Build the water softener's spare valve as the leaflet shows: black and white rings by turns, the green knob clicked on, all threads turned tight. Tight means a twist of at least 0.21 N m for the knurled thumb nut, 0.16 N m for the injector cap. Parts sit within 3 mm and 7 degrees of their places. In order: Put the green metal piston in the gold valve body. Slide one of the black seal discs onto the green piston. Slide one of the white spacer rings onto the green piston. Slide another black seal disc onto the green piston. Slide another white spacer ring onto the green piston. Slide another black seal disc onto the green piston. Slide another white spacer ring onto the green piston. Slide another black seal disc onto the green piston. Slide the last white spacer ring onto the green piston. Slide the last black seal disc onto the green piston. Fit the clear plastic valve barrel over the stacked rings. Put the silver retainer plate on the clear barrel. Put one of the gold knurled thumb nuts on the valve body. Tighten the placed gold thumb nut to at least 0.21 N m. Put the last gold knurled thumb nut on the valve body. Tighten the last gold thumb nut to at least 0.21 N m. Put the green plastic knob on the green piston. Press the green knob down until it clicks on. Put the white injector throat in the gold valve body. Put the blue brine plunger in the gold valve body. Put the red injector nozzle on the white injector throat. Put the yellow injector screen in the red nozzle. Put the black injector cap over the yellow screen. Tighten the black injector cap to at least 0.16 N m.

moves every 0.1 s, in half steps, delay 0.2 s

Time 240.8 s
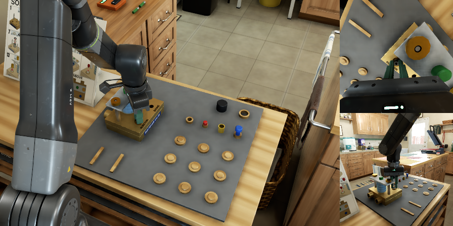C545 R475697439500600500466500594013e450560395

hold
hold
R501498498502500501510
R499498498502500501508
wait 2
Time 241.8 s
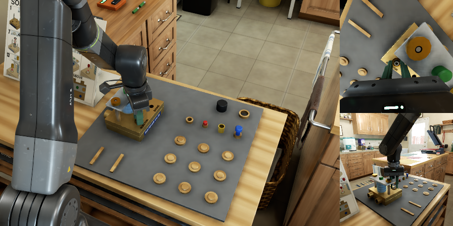C545 R475697439500600500466500594021e450560395

R535474496
R564472494
R588476493
R600482493
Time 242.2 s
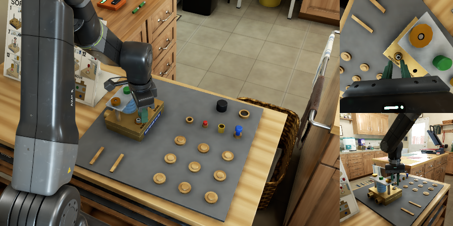C545 R482693438500600500466500594021e454559392

R605486492
R605492492
R605496492
R605496492
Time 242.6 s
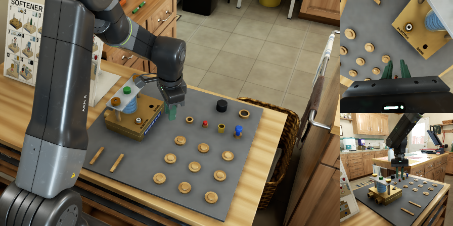C545 R508690437499600500466499594021e466561391

R605498492
R604502494
R602506493
R596510493
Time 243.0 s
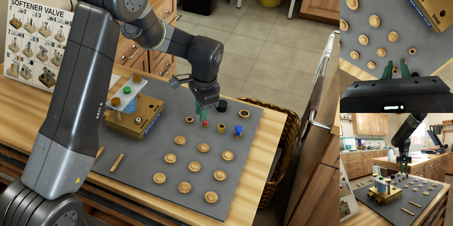C545 R532690435499600500466500594021e479567391

R588514493
R569516494
R549514496
R530512498
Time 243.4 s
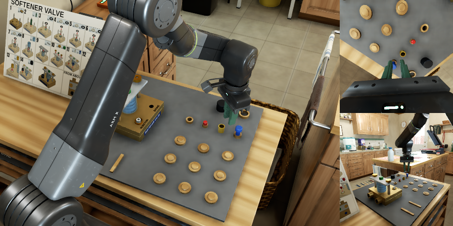C545 R548693434499600500466500594021e491575392

R515512498
R507508498
R501504498
R498502499
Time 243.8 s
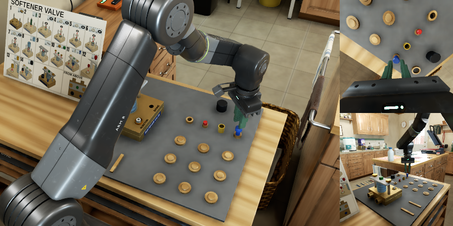C545 R553696433500600500466500594021e494578393

hold
hold
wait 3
R496498501
hold
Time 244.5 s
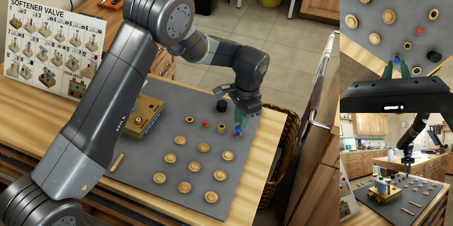C545 R553696433500600500466500594021e494578393

hold
hold
R498498499500500500512
hold
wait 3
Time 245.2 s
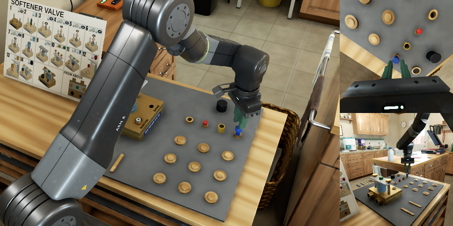C545 R553696434500600500466500594021e494578393

hold
R498506499
R498522499
R498528499
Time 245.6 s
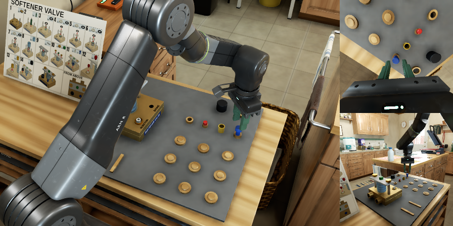C545 R553696434500600500466500594033e494579393

R498522499
R496514499
R496508499
R498502499
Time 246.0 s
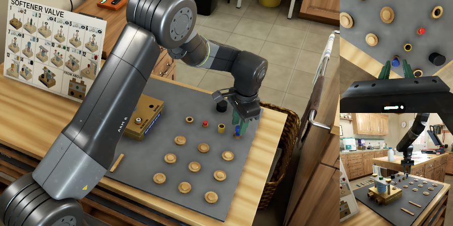C545 R553702434500600500466500594033e496581395

hold
hold
R498498499500500500479
hold
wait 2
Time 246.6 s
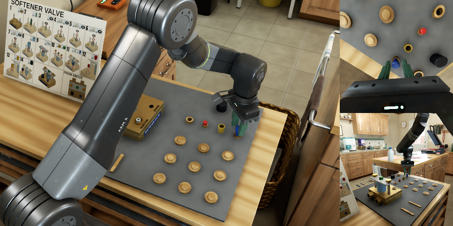C545 R553703434500600500466500594032e496582395

hold
hold
R499488498
R496470499
R480454504
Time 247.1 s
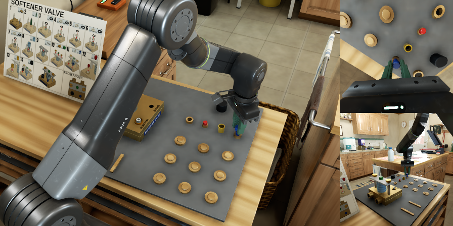C545 R553703434500600500466500594021e496581395

R452446513
R427448522
R410458527
R401470531
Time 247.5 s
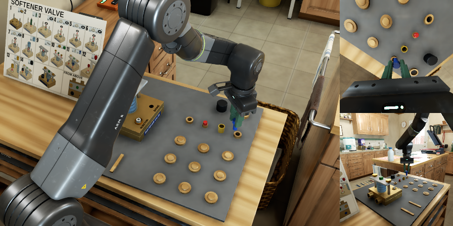C545 R546693436500600500466500594021e487573393

R398476532
R398480532
R397486530
R397490530
